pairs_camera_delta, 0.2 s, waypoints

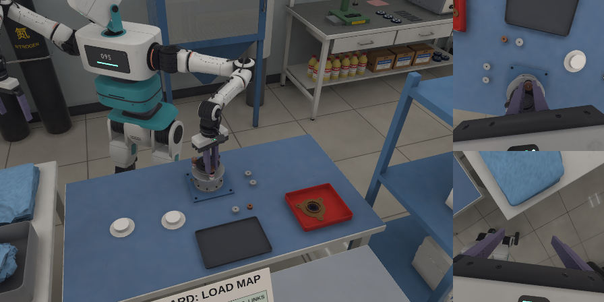R -876 -153 1515, 0 77 63, -94 -22 27, 128. L -57 64 1387, 0 77 63, -80 38 -46, 20. Base. Camera 1068, 0 -77 -63

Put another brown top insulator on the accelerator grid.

R: position x=+0 y=+0 z=+0 | L: position x=+0 y=+1 z=+1 grip=-20 | base forward=+0 left=+0 turn_left=+0.0
